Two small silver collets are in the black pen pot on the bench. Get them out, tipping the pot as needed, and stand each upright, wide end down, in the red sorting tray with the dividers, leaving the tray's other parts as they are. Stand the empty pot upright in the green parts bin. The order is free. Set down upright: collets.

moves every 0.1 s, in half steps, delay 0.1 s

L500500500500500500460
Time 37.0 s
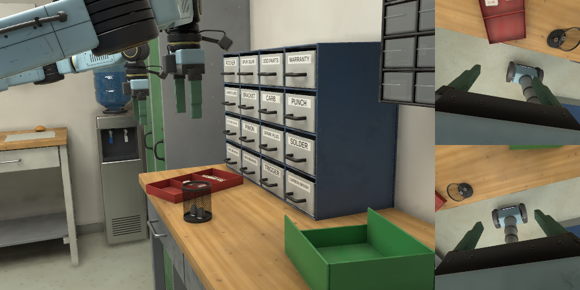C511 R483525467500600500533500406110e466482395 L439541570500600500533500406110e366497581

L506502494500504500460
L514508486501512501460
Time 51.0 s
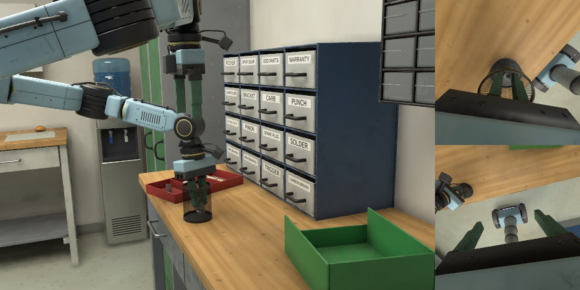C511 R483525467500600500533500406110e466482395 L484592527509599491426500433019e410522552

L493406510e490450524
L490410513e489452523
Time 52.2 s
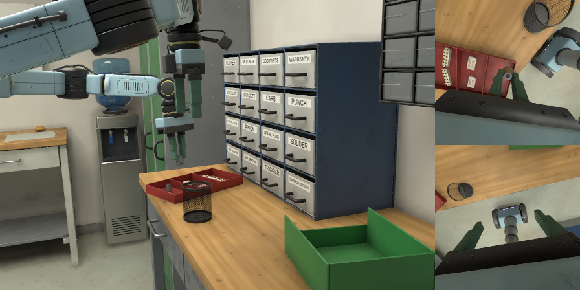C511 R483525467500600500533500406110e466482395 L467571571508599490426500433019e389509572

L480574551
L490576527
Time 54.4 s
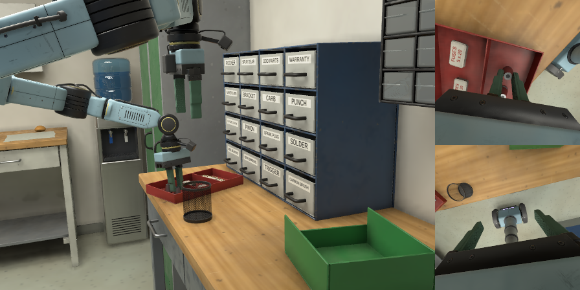C511 R483525467500600500533500406110e466482395 L463599580508599491426500433020e389523570

R503536559508488486500 L500482500e499482507
R505542572513484482500 L499458501
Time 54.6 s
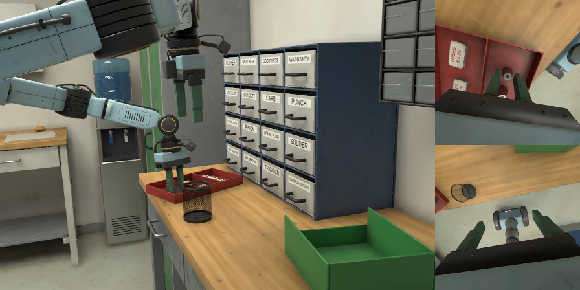C511 R483528472504600503537501407102e466483397 L463599580508599491426500433027e389523570

R505550581514480480500 L500434500
R506552588514480477500 L500416500
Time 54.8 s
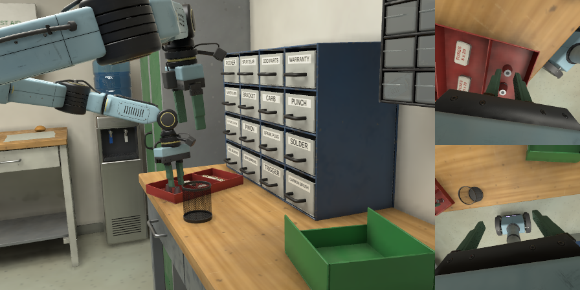C511 R484533481511599508543503410102e466485401 L463594580508599491426500433027e388520571

R505554592515480476500 L501404501
R503552593517480477500 L500404500
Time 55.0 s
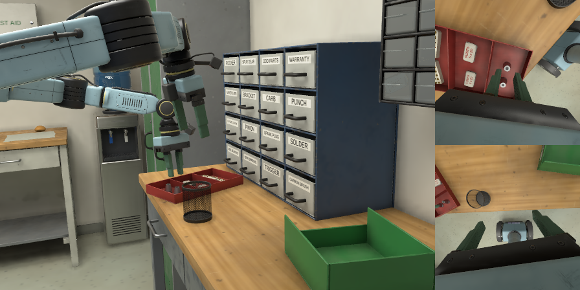C511 R484539490518597514550504413102e466488407 L463584580509599491426500433027e387516573

R503554590515480479500 L500412500
R506554590514480477500 L500424500
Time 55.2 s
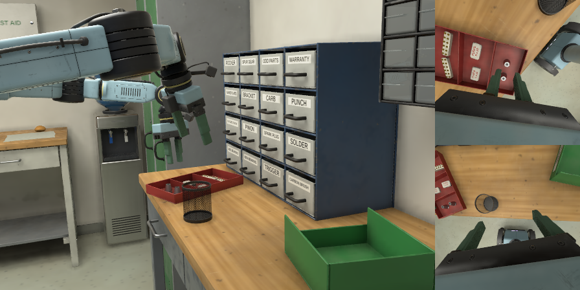C511 R484544500524595522557504418102e465492412 L463573580509599491426500433027e385512574

R505552592515480476500 L500444500
R503552593517480477500 L500462500e501476501
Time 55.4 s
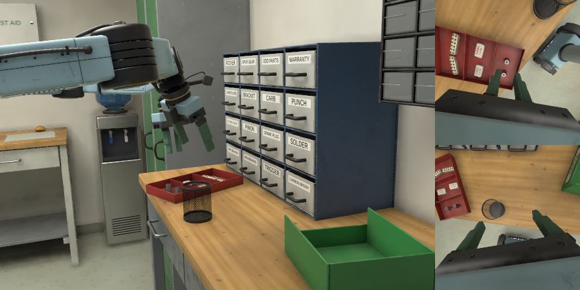C511 R485550510530591528563503422102e463495419 L463566580509599491426500433027e385509575

R503554588515480479500 L500480500e503484500
R503558582514480480500
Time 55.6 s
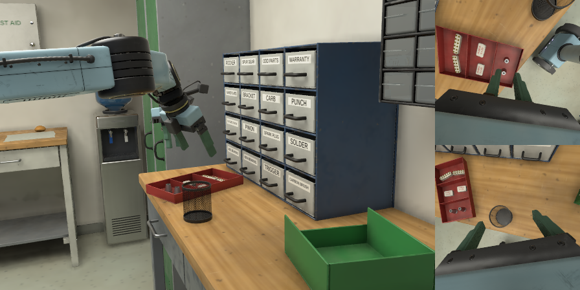C511 R485556520534587536569503427102e461500425 L463562580509599491426500433027e385507575

R502562561511486483500
R502562538508492489500
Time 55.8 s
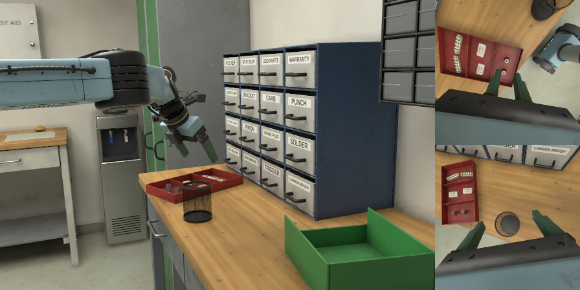C511 R485562529537583542574501433102e458505430 L463562580508599491426500433027e385506575

R501550518506496494500
R501536507
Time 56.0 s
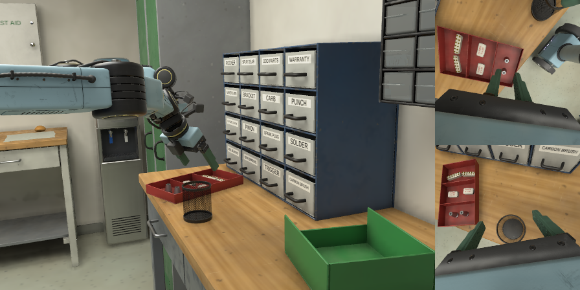C511 R485569532539580545575500434102e456510434 L463562580508599491426500433027e385506575

R501520501
hold
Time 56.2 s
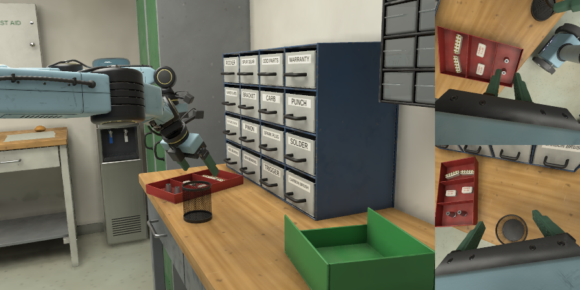C511 R485572532539580546576500434102e455512435 L463562580508599491426500433027e385506575

hold
hold
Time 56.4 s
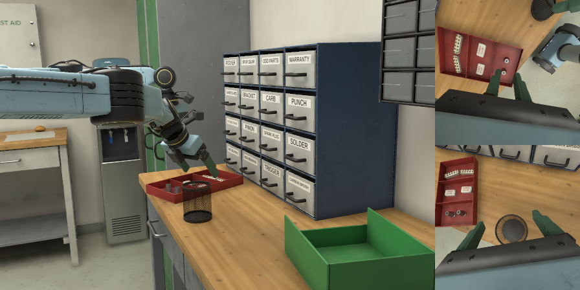C511 R485573532539580546575500434102e455513435 L463562580508599491426500433027e385506575

R497522497
R493544493
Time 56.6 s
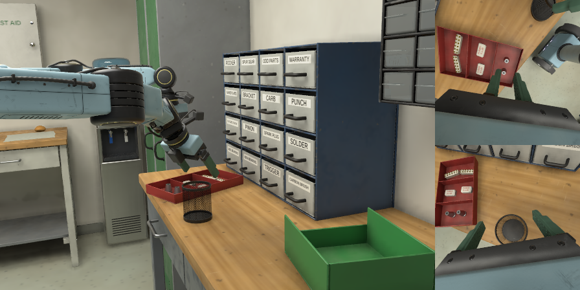C511 R485573532539580546575500434102e455513435 L463562580508599491426500433027e385506575

R494560494
R500560497
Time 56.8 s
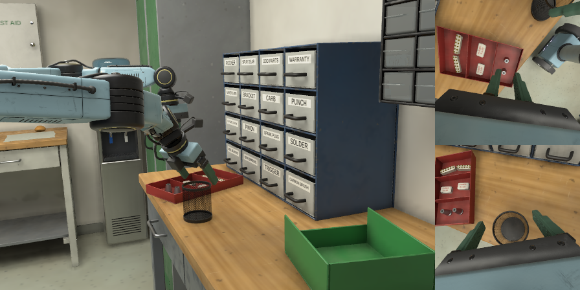C511 R484579531539580546575500434102e454515434 L463562580508599491426500433027e385506575

R500554500
R500540500
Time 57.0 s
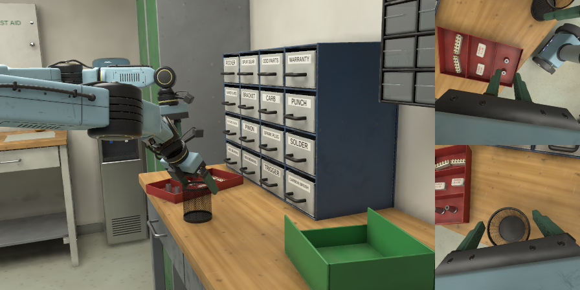C511 R485585531539580545575500434102e453519435 L463562580508599491426500433027e385506575

R500522500
hold
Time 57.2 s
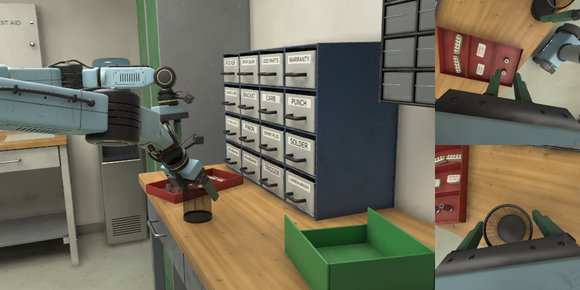C511 R484589531539580545575500434102e452522436 L463562580508599491426500433027e385506575

hold
R500498500500498500470
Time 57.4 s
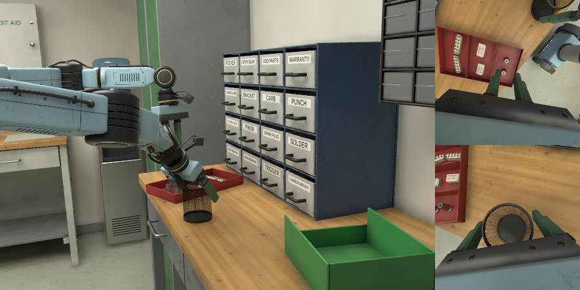C511 R484589531539580546575500434102e452522436 L463562580508599491426500433027e385506575

hold
R501500499
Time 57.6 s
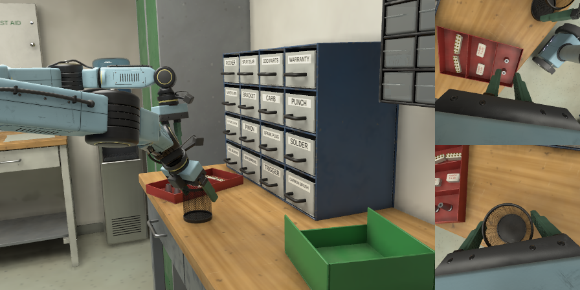C511 R484589531539580546576500435088e452522436 L463562580508599491426500433027e385506575

hold
hold
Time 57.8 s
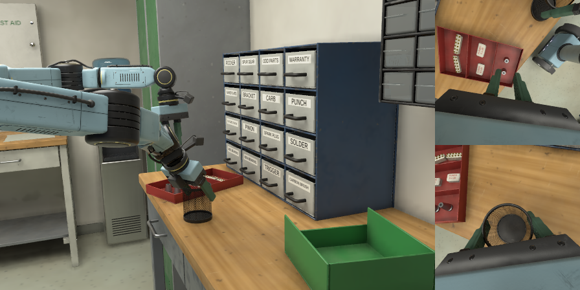C511 R484589531539580546576501435079e452522436 L463562580508599491426500433027e385506575

hold
R500478500500502500491
